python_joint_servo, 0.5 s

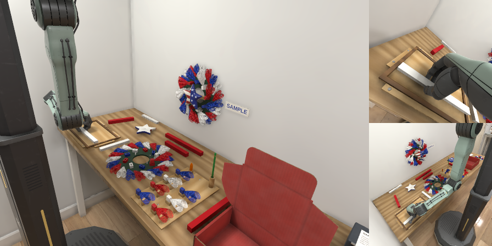R joints -80 3 91 -40 -89 82, 283 401 834, 5 -2 -100, 100 -6 5, 19, tips 20 37 148, 31 75 150, 8 75 150, -14 52 68. Torso joints 764. Camera -251 -872 1479, 70 59 -41, 66 -75 6
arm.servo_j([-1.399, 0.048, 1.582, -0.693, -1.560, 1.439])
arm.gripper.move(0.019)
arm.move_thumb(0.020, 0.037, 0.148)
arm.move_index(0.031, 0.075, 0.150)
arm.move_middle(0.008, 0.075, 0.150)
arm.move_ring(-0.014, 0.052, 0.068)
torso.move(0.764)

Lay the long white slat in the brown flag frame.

arm.servo_j([-1.398, 0.039, 1.571, -0.691, -1.518, 1.473])
arm.gripper.move(0.004)
arm.move_thumb(0.021, 0.056, 0.143)
arm.move_index(0.030, 0.066, 0.147)
arm.move_middle(0.008, 0.066, 0.146)
